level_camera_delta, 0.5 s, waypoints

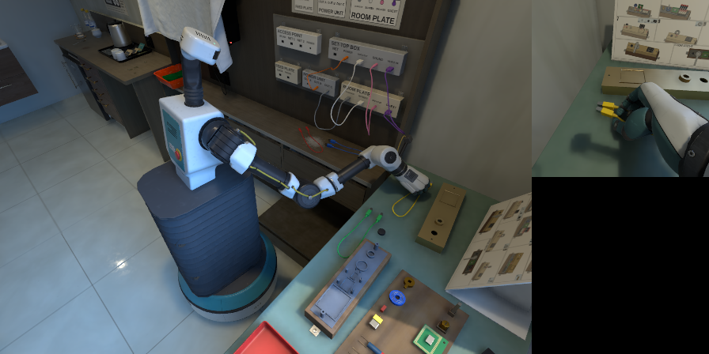R 534 826 793, 45 82 35, 62 0 -79, 0, tips 15 36 123, 16 59 124, 6 43 73, -10 40 65, -21 39 59. Base. Camera 1643, -5 68 73, 100 7 0

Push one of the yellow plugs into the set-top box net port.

R512502498499501499510t499492502i499506502m500500501r500500500l500500501 B500500500
